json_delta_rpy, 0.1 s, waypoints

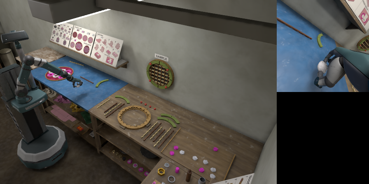R 273 503 100, 0 0 -100, 41 91 0, 20, tips 17 22 106, 17 71 107, 6 45 63. Base. Camera 1959 -584 1393, -49 64 -59, 80 60 -1

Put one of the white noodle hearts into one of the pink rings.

{"arm": {"position": {"x": 0.3, "y": -0.4, "z": 0.2}, "rotation": {"roll": -0.4, "pitch": 0.1, "yaw": -0.2}, "grip": 0.06, "thumb": {"thumb_x": 0.4, "thumb_y": 4.4, "thumb_z": -1.4}, "index": {"index_x": 0.7, "index_y": -5.1, "index_z": -1.3}, "middle": {"middle_x": 0.0, "middle_y": -0.5, "middle_z": 0.6}}, "base": {"forward": -117.2, "left": -0.3, "turn_left": 0.3}}
